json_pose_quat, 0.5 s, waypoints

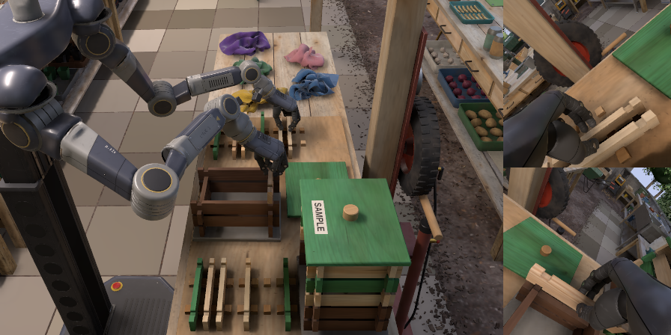R 577 -21 191, 2 0 -100, 100 0 2, 8, tips 15 36 124, 23 59 126, 6 58 125, -10 42 56, -22 42 51. L 625 354 79, 4 -1 -100, -100 4 -4, 15, tips 15 -32 125, 24 -62 126, 6 -62 125, -10 -40 66, -21 -39 60. Base. Camera 597 -1029 1025, -5 77 -63, 100 4 -3
{"right": {"position": [0.577, -0.021, 0.191], "rotation": [0.009, 0.707, 0.707, 0.006], "gripper": 0.008, "thumb": [0.015, 0.036, 0.124], "index": [0.023, 0.059, 0.126], "middle": [0.006, 0.058, 0.125], "ring": [-0.010, 0.042, 0.056], "little": [-0.022, 0.042, 0.051]}, "left": {"position": [0.625, 0.354, 0.079], "rotation": [0.011, -0.694, 0.720, -0.015], "gripper": 0.015, "thumb": [0.015, -0.032, 0.125], "index": [0.024, -0.062, 0.126], "middle": [0.006, -0.062, 0.125], "ring": [-0.010, -0.040, 0.066], "little": [-0.021, -0.039, 0.060]}, "base": [0.000, 0.000, 0.000]}

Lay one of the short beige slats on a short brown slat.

{"right": {"position": [0.577, -0.022, 0.191], "rotation": [0.009, 0.707, 0.707, 0.007], "gripper": 0.000, "thumb": [0.016, 0.044, 0.122], "index": [0.023, 0.055, 0.124], "middle": [0.006, 0.054, 0.123], "ring": [-0.010, 0.041, 0.058], "little": [-0.021, 0.042, 0.051]}, "left": {"position": [0.636, 0.379, 0.073], "rotation": [0.012, -0.712, 0.702, -0.016], "middle": [0.006, -0.061, 0.125]}, "base": [-0.001, 0.000, 0.000]}
